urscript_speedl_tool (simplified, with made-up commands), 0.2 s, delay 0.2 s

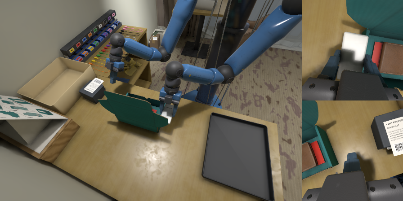R -268 575 565, -30 85 -43, -83 0 56, 0. L 36 612 364, -13 93 -35, -93 1 36, 55. Base. Camera 1543, -6 81 58, 100 8 0

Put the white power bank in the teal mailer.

right: speedl(in_tool([0.000, 0.000, 0.000, 0.00, 0.00, 0.00]), a=5)
right: rq_move(255)
left: speedl(in_tool([0.004, 0.256, 0.012, 0.00, 0.00, 0.00]), a=5)
left: rq_move(132)
set_base([0.000, 0.000, 0.00])
